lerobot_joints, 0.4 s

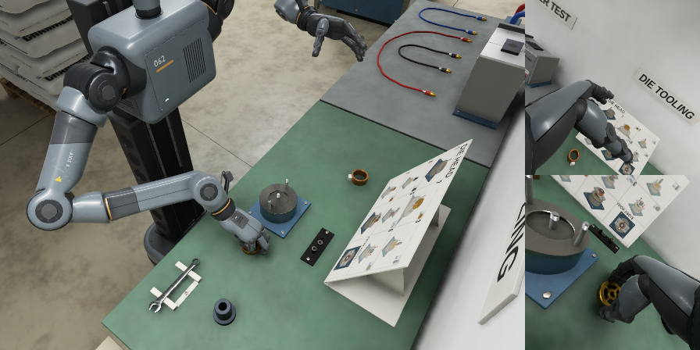R joints 6 57 -48 127 6 -63 62, 461 -172 19, 2 0 -100, 99 10 2, 50, tips 17 15 124, 27 81 125, 6 82 125, -13 40 65. L joints 169 21 145 144 -55 -71 -62, 467 229 405, 61 -75 -27, -78 -62 -3, 96, tips 17 13 122, 29 -106 123, 6 -107 125, -18 -107 121. Torso joints 688. Base. Camera 812 -577 918, -39 52 -76, 82 57 -3
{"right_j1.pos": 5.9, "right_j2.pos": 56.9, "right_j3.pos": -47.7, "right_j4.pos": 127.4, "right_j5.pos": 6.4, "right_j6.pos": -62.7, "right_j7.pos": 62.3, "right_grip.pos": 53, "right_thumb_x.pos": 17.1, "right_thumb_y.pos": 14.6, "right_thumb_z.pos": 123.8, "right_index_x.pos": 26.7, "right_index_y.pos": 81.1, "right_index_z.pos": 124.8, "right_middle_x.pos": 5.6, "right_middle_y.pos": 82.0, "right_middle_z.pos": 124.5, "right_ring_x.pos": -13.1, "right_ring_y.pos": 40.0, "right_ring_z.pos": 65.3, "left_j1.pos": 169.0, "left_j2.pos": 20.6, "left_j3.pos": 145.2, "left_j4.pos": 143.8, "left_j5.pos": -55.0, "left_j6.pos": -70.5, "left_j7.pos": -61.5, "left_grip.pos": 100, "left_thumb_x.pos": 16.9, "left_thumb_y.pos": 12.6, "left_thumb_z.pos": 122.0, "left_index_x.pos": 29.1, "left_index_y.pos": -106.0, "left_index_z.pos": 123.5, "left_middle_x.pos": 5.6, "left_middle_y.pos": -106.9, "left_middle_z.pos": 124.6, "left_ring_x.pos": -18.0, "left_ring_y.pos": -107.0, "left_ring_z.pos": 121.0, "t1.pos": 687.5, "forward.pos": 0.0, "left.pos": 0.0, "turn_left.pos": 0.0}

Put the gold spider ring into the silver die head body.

{"right_j1.pos": 6.5, "right_j2.pos": 57.9, "right_j3.pos": -47.1, "right_j4.pos": 129.1, "right_j5.pos": 7.8, "right_j6.pos": -64.0, "right_j7.pos": 62.5, "right_grip.pos": 34, "right_thumb_x.pos": 19.2, "right_thumb_y.pos": 40.4, "right_thumb_z.pos": 118.6, "right_index_x.pos": 25.6, "right_index_y.pos": 67.7, "right_index_z.pos": 122.9, "right_middle_x.pos": 5.6, "right_middle_y.pos": 68.7, "right_middle_z.pos": 121.5, "right_ring_x.pos": -13.2, "right_ring_y.pos": 40.4, "right_ring_z.pos": 59.9, "left_j1.pos": 169.2, "left_j2.pos": 20.6, "left_j3.pos": 145.1, "left_j4.pos": 143.9, "left_j5.pos": -55.2, "left_j6.pos": -70.4, "left_j7.pos": -61.3, "left_grip.pos": 100, "left_thumb_x.pos": 16.8, "left_thumb_y.pos": 12.6, "left_thumb_z.pos": 122.0, "left_index_x.pos": 29.1, "left_index_y.pos": -105.9, "left_index_z.pos": 123.5, "left_middle_x.pos": 5.6, "left_middle_y.pos": -106.9, "left_middle_z.pos": 124.6, "left_ring_x.pos": -18.0, "left_ring_y.pos": -107.0, "left_ring_z.pos": 121.0, "t1.pos": 686.6, "forward.pos": 0.0, "left.pos": 0.0, "turn_left.pos": 0.0}
